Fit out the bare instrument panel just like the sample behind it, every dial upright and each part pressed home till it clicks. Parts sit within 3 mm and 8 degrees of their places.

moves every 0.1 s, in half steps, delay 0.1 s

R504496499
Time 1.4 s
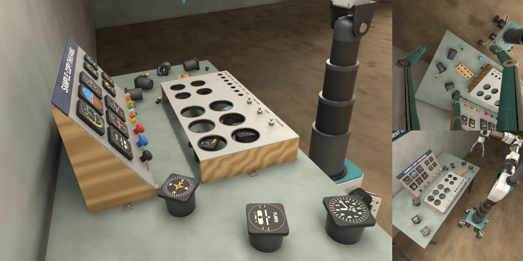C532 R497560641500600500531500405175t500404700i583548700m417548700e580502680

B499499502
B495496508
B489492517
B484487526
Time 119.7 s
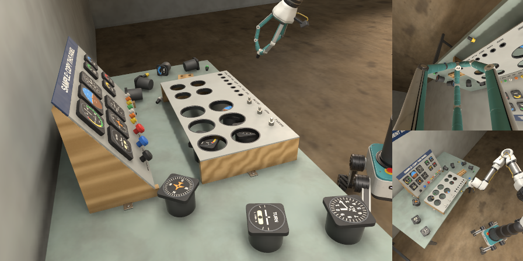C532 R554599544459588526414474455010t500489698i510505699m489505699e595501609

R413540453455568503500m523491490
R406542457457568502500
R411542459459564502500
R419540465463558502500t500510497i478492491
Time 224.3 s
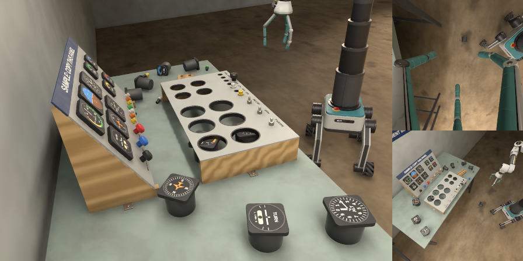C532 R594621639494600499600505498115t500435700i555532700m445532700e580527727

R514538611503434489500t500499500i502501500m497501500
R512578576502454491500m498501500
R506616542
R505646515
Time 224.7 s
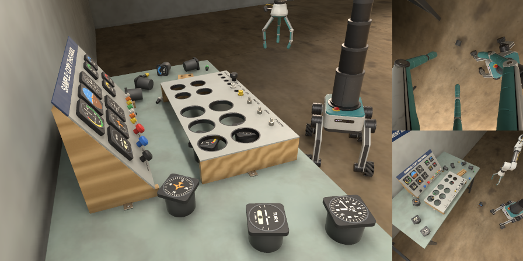C532 R596632653500600499596500528118t500434700i557533700m443533700e580519734

R504652505
R503640503
R503614503501500502500
R502574501
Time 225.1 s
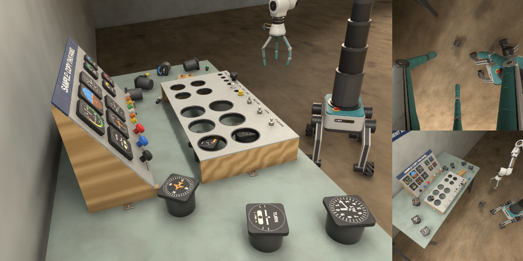C532 R596655654501600500596499529119t500434700i557533700m443533700e583534731

R504538501
hold
hold
hold
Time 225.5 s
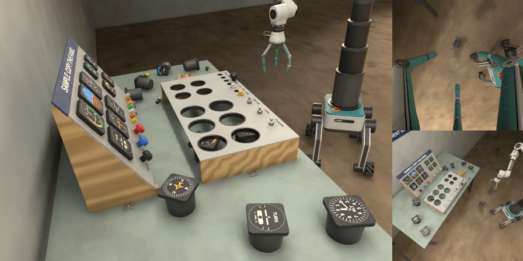C532 R596660654500600500596500529119t500434700i557533700m443533700e584538730

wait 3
R502496499
hold
hold
R502500499
R502504499
R502510501e497508497
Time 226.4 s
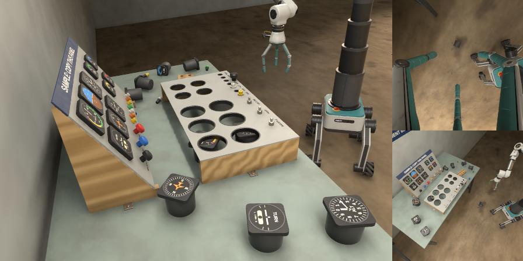C532 R596660653500600500596500529119t500434700i557533700m443533700e584538730

R502518501e498516499
R502528501e498526499
R502536501e498536501
R502546501e498546501
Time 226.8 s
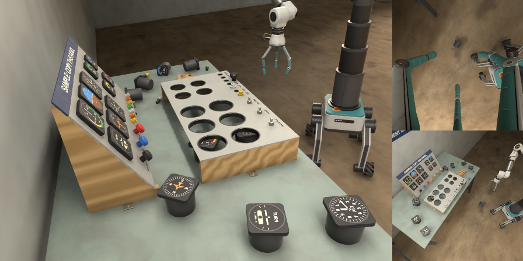C532 R596665653500600500596500529119t500434700i557533700m443533700e584542729

R502552501e498554501
R502560501e500560500
R502566501e502564499
R502566501e502562499
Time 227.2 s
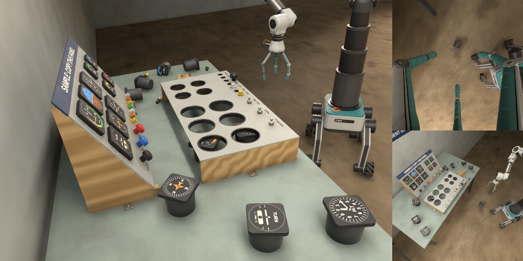C532 R596675653500600500596500529119t500434700i557533700m443533700e584552729

R502560501e499558498
R502556501e499556498
R502552501e498552499
R502552501e498552499
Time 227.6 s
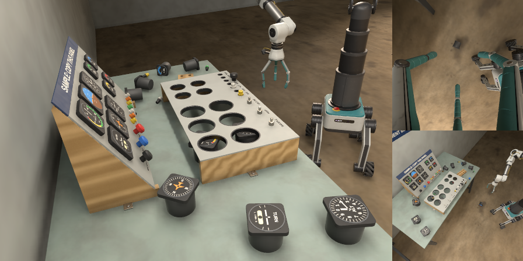C532 R596685653500600500596500529119t500434700i557533700m443533700e584561729

R502552501e498552499
R502552501e498552499
R502554501e497552497
R502552501e497552497
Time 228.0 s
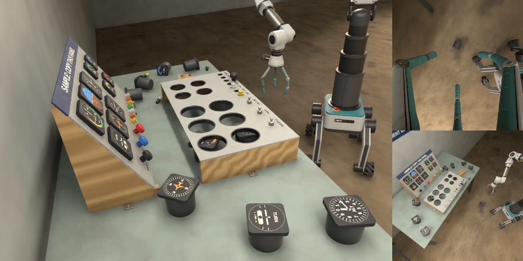C532 R596694654500600500596500529119t500434700i557533700m443533700e584570729

R502552501e495550497
R501554502e495552497
R501558504e494554495
R503560503502500499500e496556493
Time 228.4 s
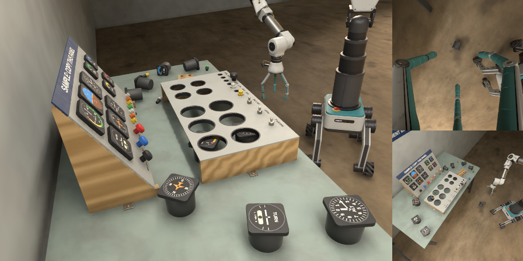C532 R596703654500600500596500529119t500434700i557533700m443533700e583578728

R503558503e496554493
R502554501e496550493
R502548501e494544493
R502548501e494544493
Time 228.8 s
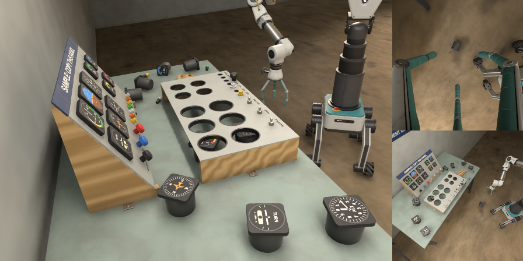C532 R596712654500600501596499529119t500434700i557533700m443533700e582587727

R502548501e494544493
R502550501e494544493
R501550502e493544492
R502550501e493544492
